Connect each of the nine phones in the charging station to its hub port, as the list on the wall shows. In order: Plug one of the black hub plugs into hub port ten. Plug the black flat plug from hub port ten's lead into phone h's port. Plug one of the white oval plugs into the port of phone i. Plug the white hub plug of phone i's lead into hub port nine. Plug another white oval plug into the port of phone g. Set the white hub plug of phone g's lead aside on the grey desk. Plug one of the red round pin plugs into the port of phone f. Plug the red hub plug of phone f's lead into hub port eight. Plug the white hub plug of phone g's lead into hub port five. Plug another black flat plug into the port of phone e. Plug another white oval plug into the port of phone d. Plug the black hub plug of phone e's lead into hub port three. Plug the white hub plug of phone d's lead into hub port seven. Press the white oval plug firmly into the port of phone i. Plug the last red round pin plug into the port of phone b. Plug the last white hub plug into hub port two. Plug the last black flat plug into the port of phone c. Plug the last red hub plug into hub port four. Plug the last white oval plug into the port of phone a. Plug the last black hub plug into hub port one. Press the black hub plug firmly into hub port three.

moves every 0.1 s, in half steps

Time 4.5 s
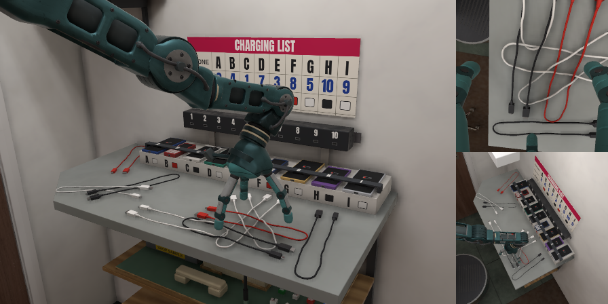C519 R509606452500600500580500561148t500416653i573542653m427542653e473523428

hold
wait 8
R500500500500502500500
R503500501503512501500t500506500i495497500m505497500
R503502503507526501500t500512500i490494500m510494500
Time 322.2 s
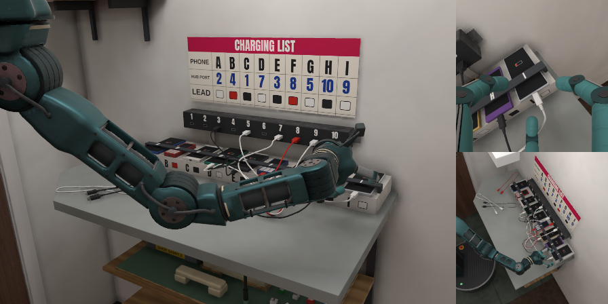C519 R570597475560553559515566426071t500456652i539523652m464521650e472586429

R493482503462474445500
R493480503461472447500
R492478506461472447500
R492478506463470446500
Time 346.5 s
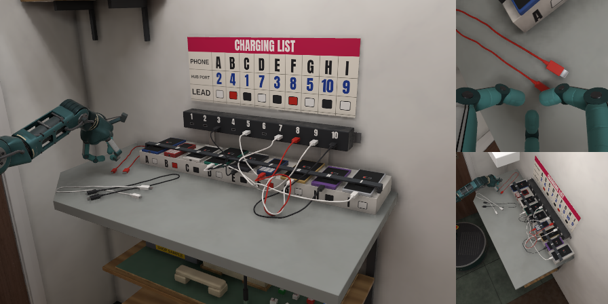C519 R402612564512591539490540409022t500481637i517510637m483510637e362574468

R503508497507516514500
R502506496502510510500
hold
hold
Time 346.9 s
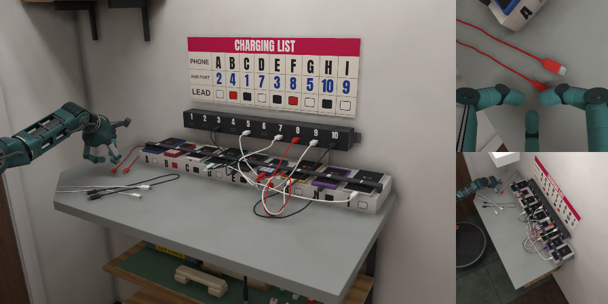C519 R403613563509591540480541411022t500481637i517510637m483510637e362574467

hold
R505510502500506500500
R509520504500514500500
R509524504501520498500
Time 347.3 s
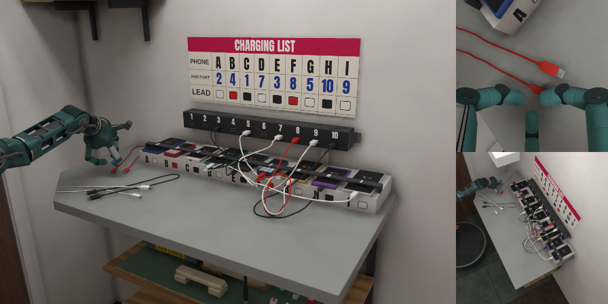C519 R404616564511591539474541413022t500481637i517510637m483510637e362574467

R507522503501522498500
R505516502500516500500
hold
hold
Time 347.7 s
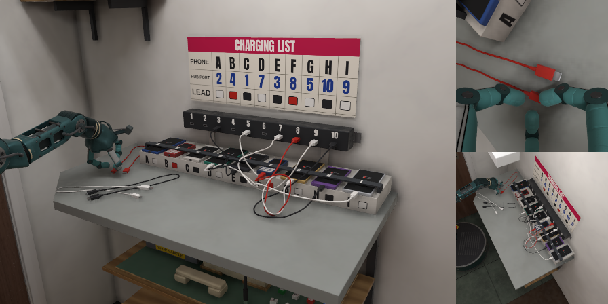C519 R405618564515591538466541415022t500481637i517510637m483510637e361574468

hold
R501508498500492500500
R501514498498484499500
R503512499498480499500
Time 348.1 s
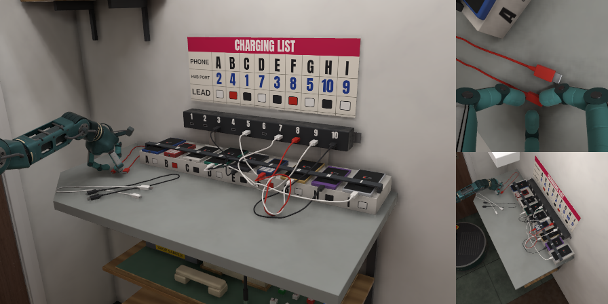C519 R405620564513591538473540413022t500481637i517510637m483510637e362574468

R502510501500480500500
R502514501500486500500
R502514501
R500510500500498500500
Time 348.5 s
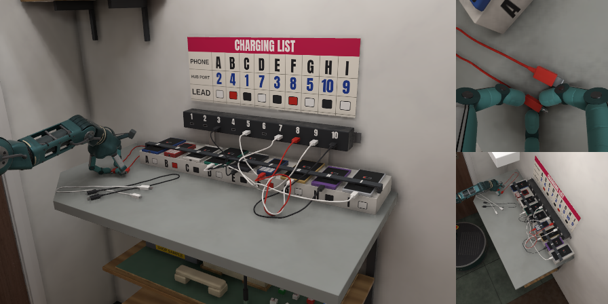C519 R405623564509591539480540411022t500481637i517510637m483510637e363574469

R500506500t500504500i497498500m503498500
Rt500506500i495497500m504497500
hold
Rt500505499i496497500m504498500
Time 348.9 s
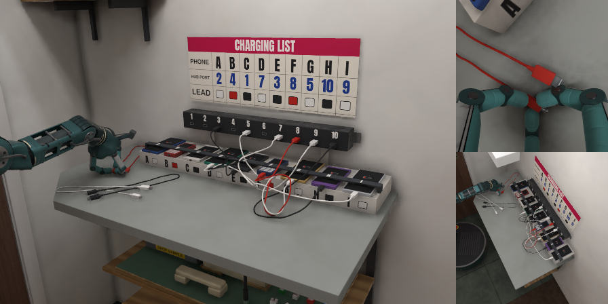C519 R405623564509591540481541411013t500486637i513508637m486508637e363574469

Rt500504500i500500499m500500499
R498504499500500500500t500504499i500500499m500500499
Rt500504500
Rt500504500
Rt500504501
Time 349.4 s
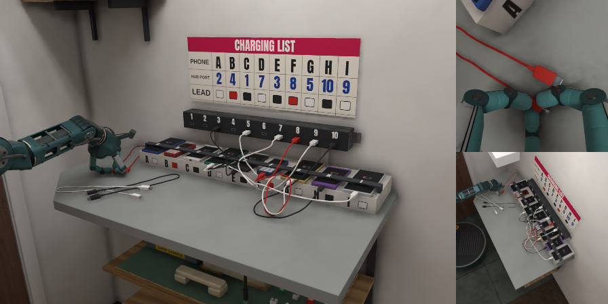C519 R405623564509591540481541411010t500491636i513508637m486508636e363574469

R499506497t500504501
Rt500504501
Rt500501498i496497497m504498497
Rt500504496i491495494m508495494
Rt500506494i488493491m512493491
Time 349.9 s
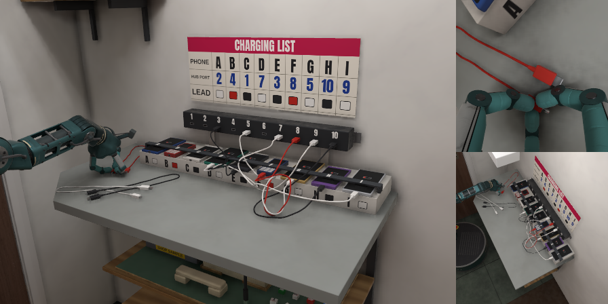C519 R405623564509591540481541411008t500495634i513507636m486508636e363574469

Rt500505496m512493492
hold
hold
hold
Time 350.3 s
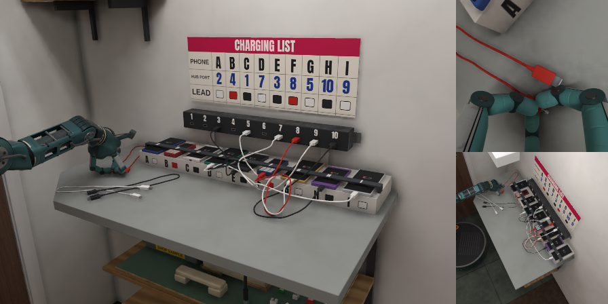C519 R405623564509591540481541411005t500499631i513507636m486508636e363574469

hold
hold
R500500500
hold
hold
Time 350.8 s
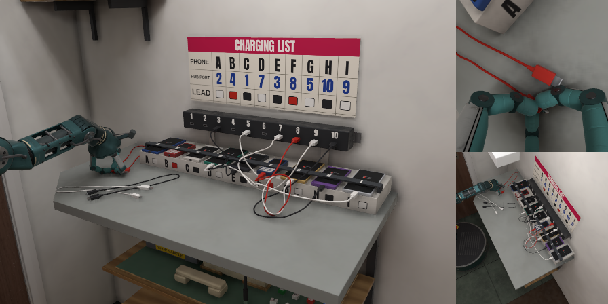C519 R405623564509591540481541411005t500499631i513507636m486508636e363574469

hold
hold
hold
R500504500
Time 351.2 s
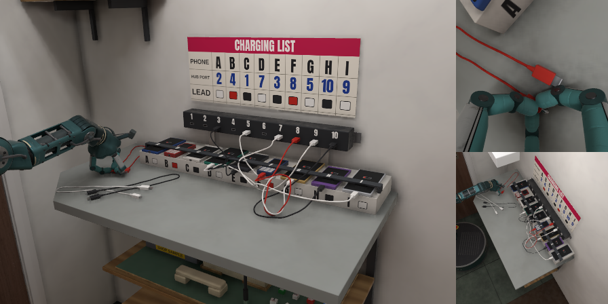C519 R405623564509591540481541411005t500499631i513507636m486508636e363574469

R499508497502500501500
R499508497
hold
hold
R498508499497498501500
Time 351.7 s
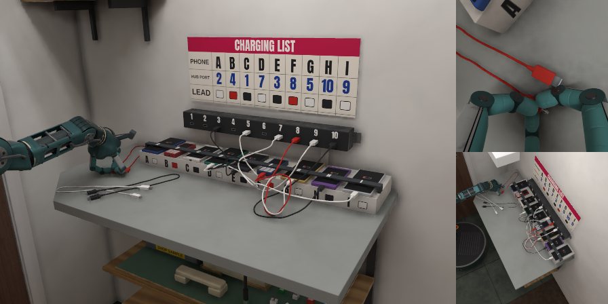C519 R405623564509591541481542411005t500499631i513507636m486508636e363574468

R496504498497490501500
R495502496500480500500
R491500496500468500500
R489498495500456500500
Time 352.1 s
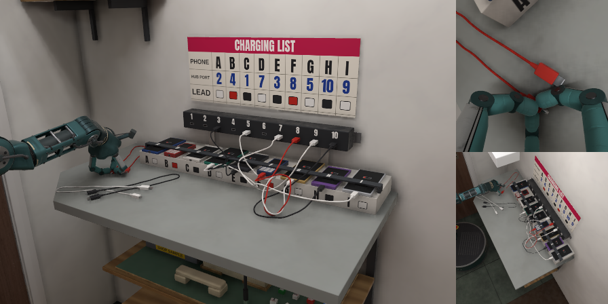C519 R404623563503591541493541409004t500499631i513507636m486508636e364574469

R489496495500448500500
R490494498500444500500
R488494497500442500500
R488496497500440500500
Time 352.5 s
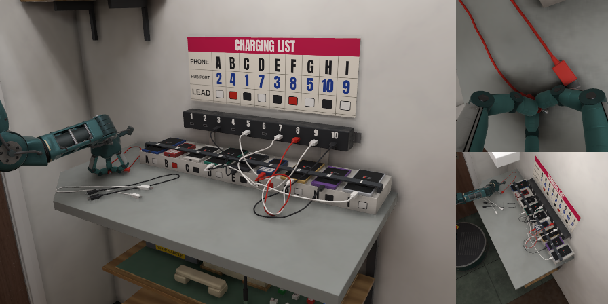C519 R401622562487591539530541414004t500499631i512507636m486508636e370573475

R489498495500440500500
R489500495499442502500
R487500494499442502500
R489502495498442499500
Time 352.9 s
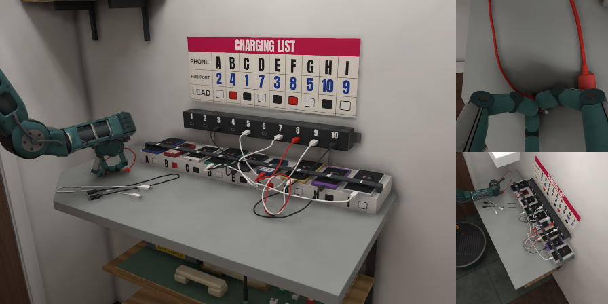C519 R398622561472591530564541435004t500499631i512507636m486508636e380568485

R489504495498440499500
R487504494497442501500
R489504495499446502500
R491504496500452500500
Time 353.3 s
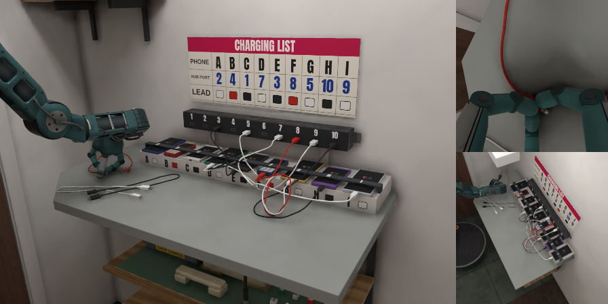C519 R395623560462591515585541468004t500499631i513507636m486508636e390560497

R491502496498462499500
R493504497498474499500t500500501
R496504498500486500500t500496502i492495494m509495494
Rt500488505i499499498m502499498
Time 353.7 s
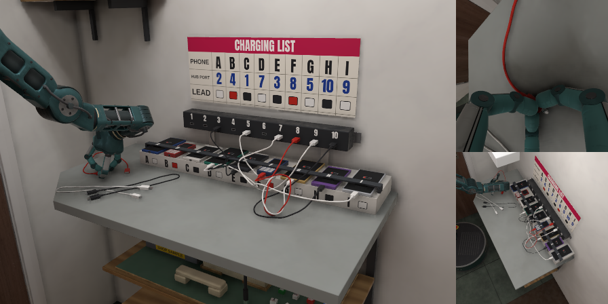C519 R394623559460591507590541486005t500499631i513507636m486508636e394554505

R498504499t500483505i503502500m498501500
Rt500486504i504502501m497502501
R500502500i504503501m496502501
hold
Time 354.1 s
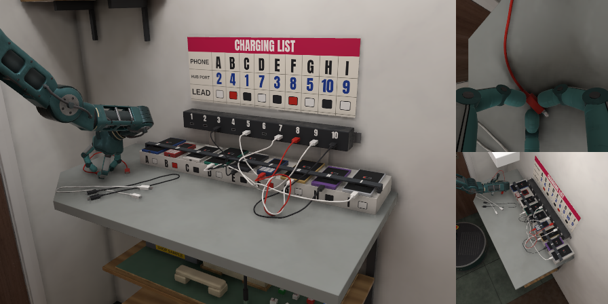C519 R394623559460591507590541487018t500482636i515509636m485508636e394554505

R500498500t500499500m497502501
R500496500i502501501
R500496500i500500501
Rm501500500
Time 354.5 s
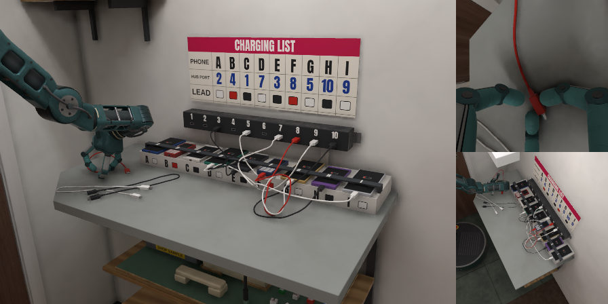C519 R394623559460591507590541487023t500481637i518510636m482510636e393554504

hold
hold
R500490500
R500480500498502499500
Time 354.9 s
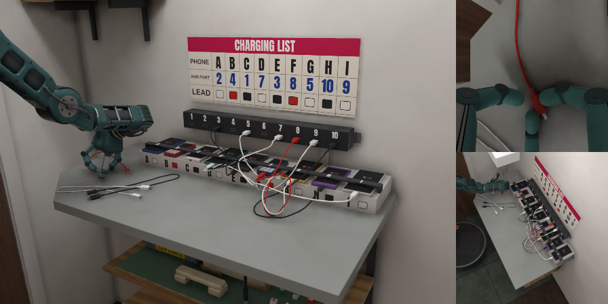C519 R394622559460591507590541487022t500481637i517510637m483510636e393555504

R500476500495506496500
R499474502493514490500
R495470502488526482500
R490468502485536474500
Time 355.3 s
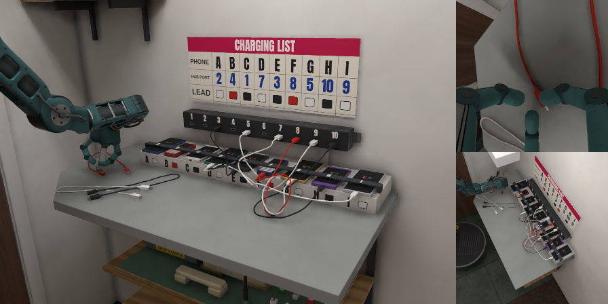C519 R394617559466594506591535478022t500481637i517510637m483510636e388560499

R486474503484546467500
R481484505484554462500
R479492504487558459500
R479496504487558459500
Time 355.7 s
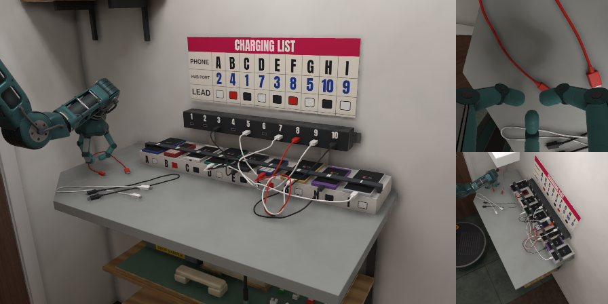C519 R391613560492600502582507443022t500481637i517510637m483510636e375567492

R478496501489558460500
R475496498494558460500
R475498493496558459500
R477498492499558458500
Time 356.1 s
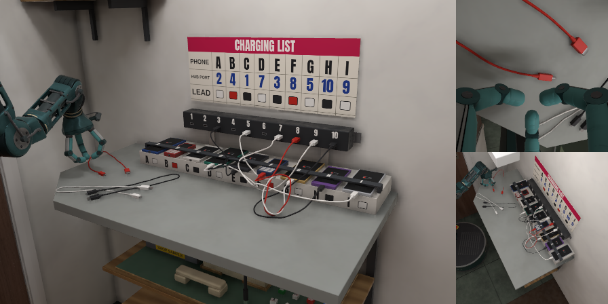C519 R386612559524596490543480412022t500481637i517510637m483510636e365570487

R480498491501550463500
R484498493501542468500
R487500494502534475500
R491500496502524481500
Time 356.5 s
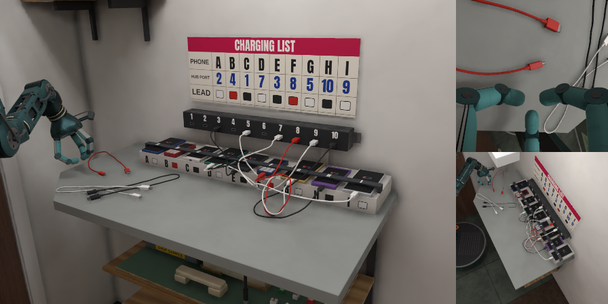C519 R383611557542589480506475403022t500481637i517510637m483510636e359571487

R495500496502512490500
hold
hold
hold
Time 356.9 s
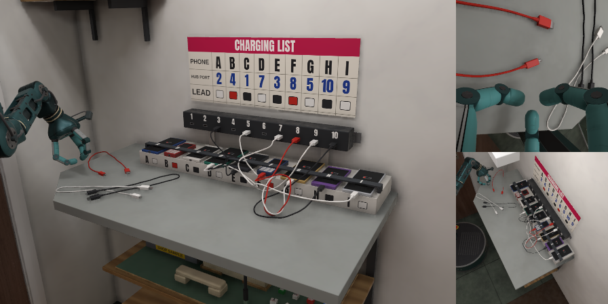C519 R382611557545587479500476403022t500481637i517510637m483510636e358571487

hold
R514504502498502499500
R529508504
R541514505500506500500
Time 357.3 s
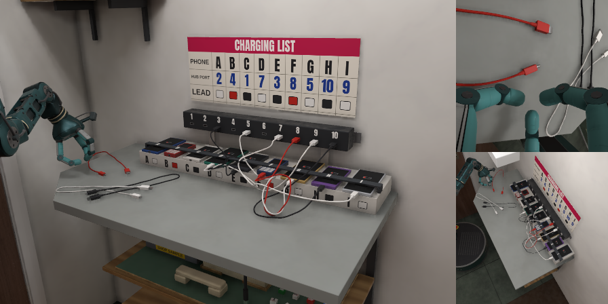C519 R387612557545586477499475403022t500481637i517510637m483510636e359570488

R549520504500510500500
R546526505500512500500
R537530505500514500500
R524532504500510500500
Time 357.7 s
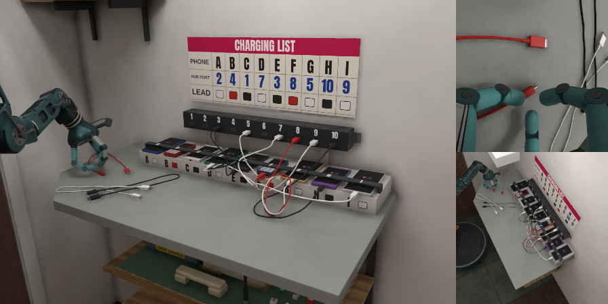C519 R396618558542587473489475404022t500481637i517510637m483510636e362569491

R513532501
R506524501
R503518499500500500500t500503500i497498500m502499501
Rt500505500i495497500m504498501
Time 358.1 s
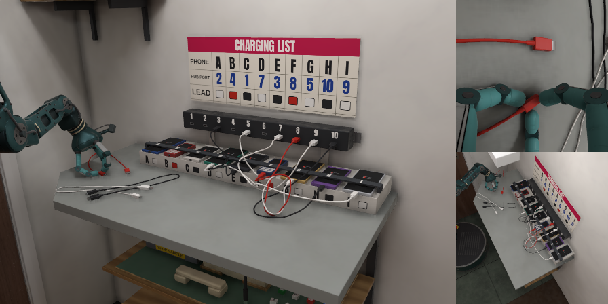C519 R397623558542586472489475404020t500482636i516509637m484509636e362569492

Rm504498500
Rt500504500i495497499m504497500
Rt500499500i495497500m501500500
Rt500499500i495497500
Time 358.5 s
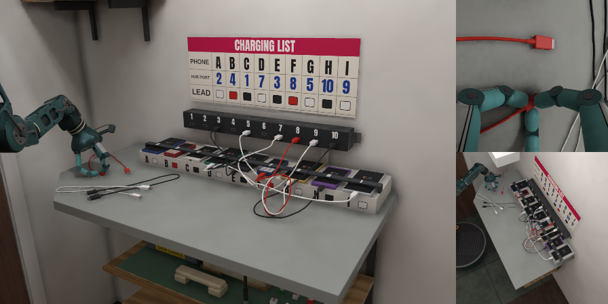C519 R397623558541587472489474404012t500485637i510506637m486508637e362569492

Ri496497500
Ri495497500
Rt500502499i497498498m503498498
Rt500504497i495497496m505497496
hold
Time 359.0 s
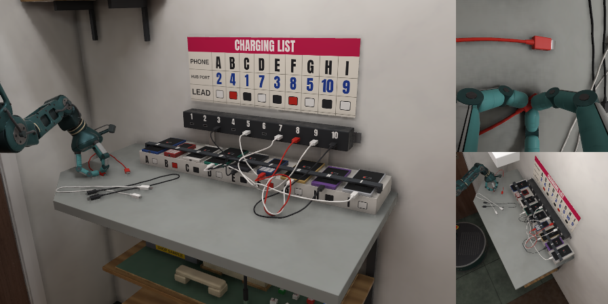C519 R397623558542586472489475404008t500485636i506503635m486508636e362569492

Rt500503498i497498498m505497497
Rm506497497
Rt500504498i500500501m506496496
Rt500505497m507495495
Ri499500500m508495495
Rt500506496m508494494
Ri498499499m509494493
Rt500507495m510493493
Ri497498499m510493492
R500498500t500508494m511492491
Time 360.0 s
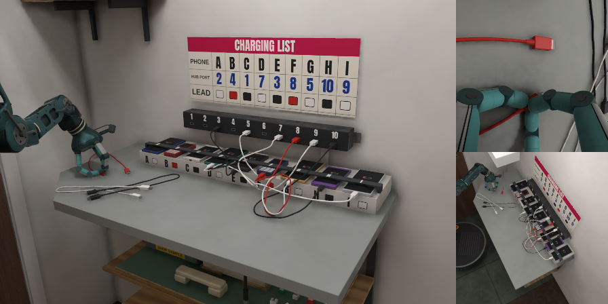C519 R397623558542587472489474404006t500485636i503502633m486508636e362569492

R500492500t500509494m512492490
R502478501500492500500m512491489
R507466499497480501500m512491490
R519458497497468503500i499500501m512491490
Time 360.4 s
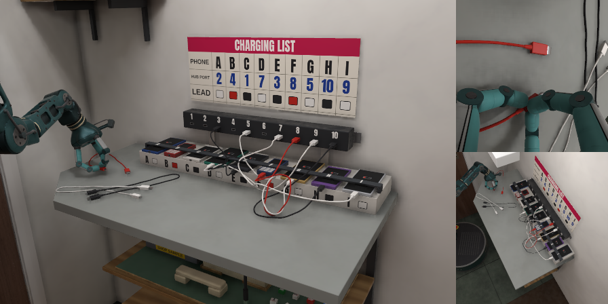C519 R398617558544587475499473404005t500485636i502501633m486508636e363569491

R531454494495458502500t500509493m512491490
R543456492495454502500t500510493m513490489
R552462492497452503500t500511491i498499499m514489487
R560468493497450503500t500512490i496498498m515488485
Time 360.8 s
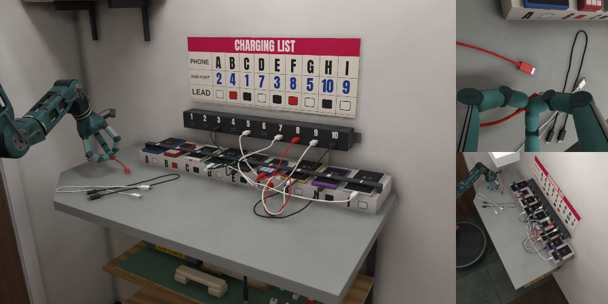C519 R408609557548587489532471410005t500485636i502501633m486508637e366570487

R564474493497448503500t500513490m516487484
R566480494497448501500m516487484
R566486494497446501500i498499501m516487484
R568492495499446502500i499500501m516487483
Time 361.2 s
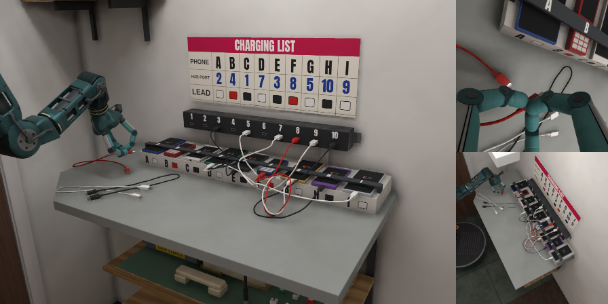C519 R422605556548588507565470430004t500485636i501500632m487508637e372570486

R568496495499446502500t500513489i500500502m516486483
R569498493501446503500m516486483
R568498495502446505500m516486483
R566500498503446503500i501501503m516486483
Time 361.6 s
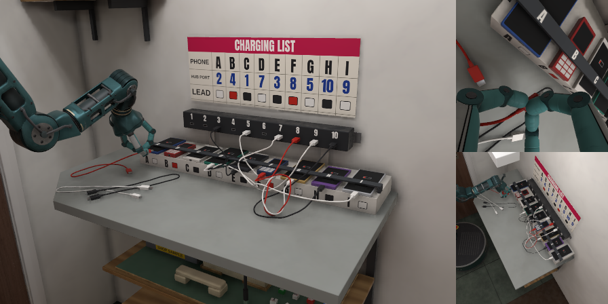C519 R436604555538589526588473462004t500485636i501500632m487508636e383567488

R564502504504446502500t499514488m516486482
R552504512504452502500i502501504m516486483
R540506518504462502500i502502504m516486482
R529506519504472502500t499512489i503502504m514486484
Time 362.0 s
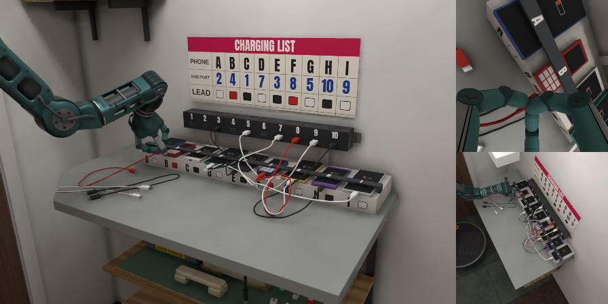C519 R447606559526588540597476492004t500485636i501500632m487508636e396559492

R518506514502482501500t499510491i504503504m512488487
R501508498500490500500m512488487
R488512482m512488487
R487518481m512488487
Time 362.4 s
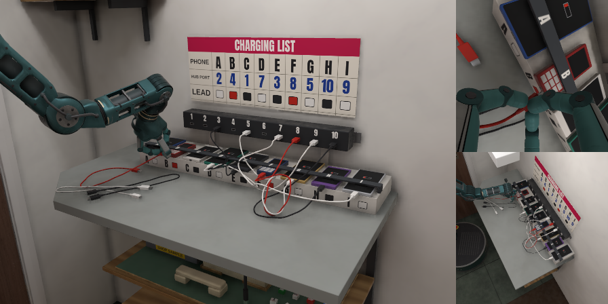C519 R446608558523588542597476498006t500485636i503502633m487508636e399558493

R493522490m512488487
R499516497m512488487
Ri500500501m512488487
Rm512488487
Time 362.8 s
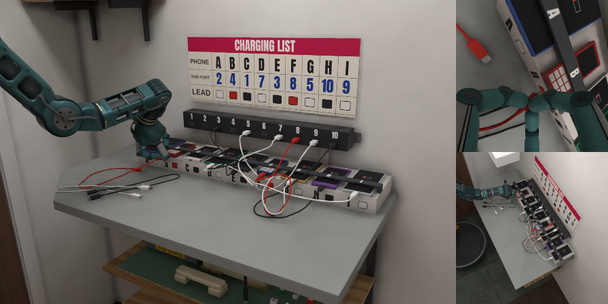C519 R446611557523588542597476498006t500485636i504502635m487508636e398559492

Rm512488487
Rm512488487
Rm512488487
Rm512488487
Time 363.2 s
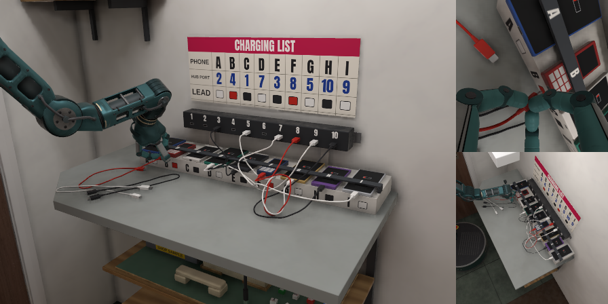C519 R446610557523588542597476498006t500485636i504502635m487508636e398559492

Rm512488487
Rm512488487
Rm512488487
Rm512488487
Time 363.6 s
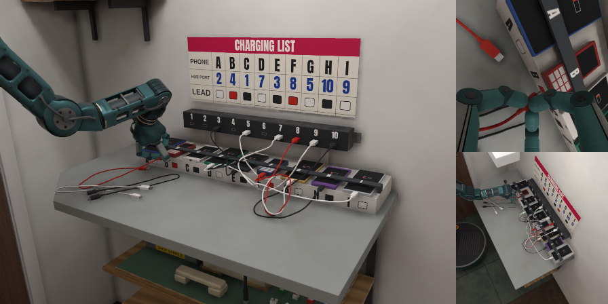C519 R446610557523588542597476498006t500485636i504502635m487508636e398559492

Rm512488487
Rm512488487
Rm512488487
Rm512488487
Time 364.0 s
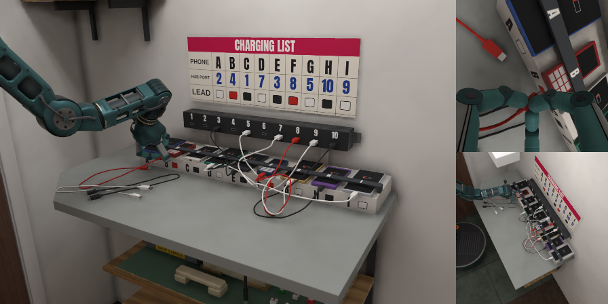C519 R446610557523588542597476498006t500485636i504502635m487508636e398559492

Rm512488487
Rm512488487
Rm512488487
Rm512488487
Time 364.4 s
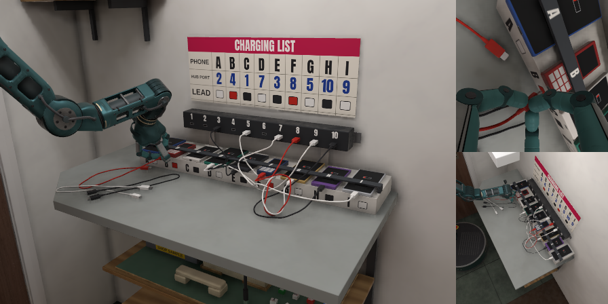C519 R446610557523588542597476498006t500485636i504502635m487508636e398559492

Rm512488487
Rm512488487
Rm512488487
Rm512488487
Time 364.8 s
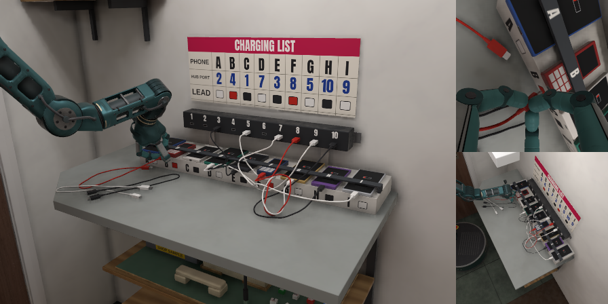C519 R446610557523588542597476498006t500485636i504502635m487508636e398559492

Rm512488487
Rm512488487
Rm512488487
Rm512488487
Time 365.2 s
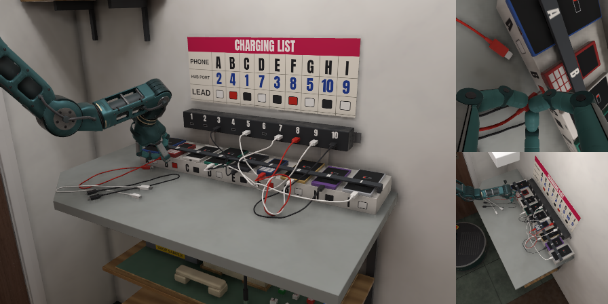C519 R446610557523588542597476498006t500485636i504502635m487508636e398559492

Rm512488487
Rm512488487
Rm512488487
Rm512488487
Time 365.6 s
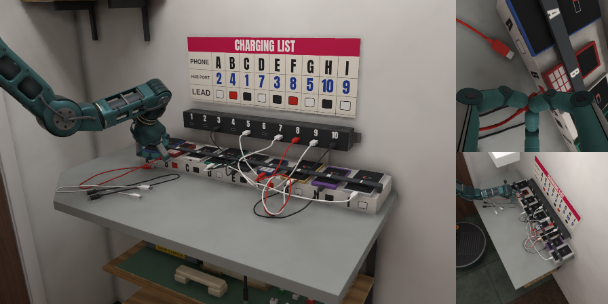C519 R446610557523588542597476498006t500485636i504502635m487508636e398559492

Rm512488487
Rm512488487
Rm512488487
Rm512488487
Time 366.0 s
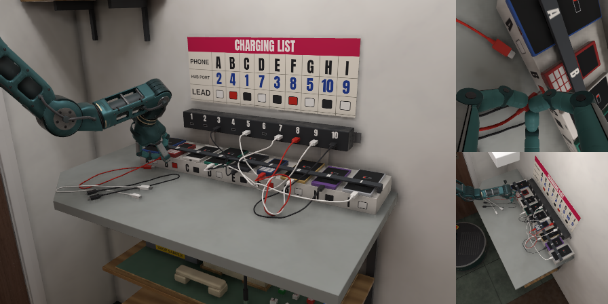C519 R446610557523588542597476498006t500485636i504502635m487508636e398559492

Rm512488487
R500500500503500499500m512488487
R500500500506500496500m512488487
R500500500509502495500m512488487
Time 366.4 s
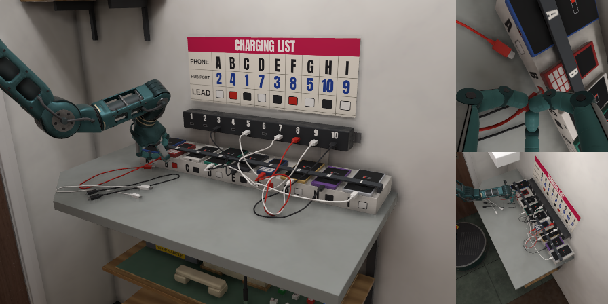C519 R446610557524586544597474497006t500485636i504502635m487508636e397560491

R501498503511502494500m512488487
R501498503512502492500m512488487
R500500500512500492500m512488487
R499502502511500494500m512488487
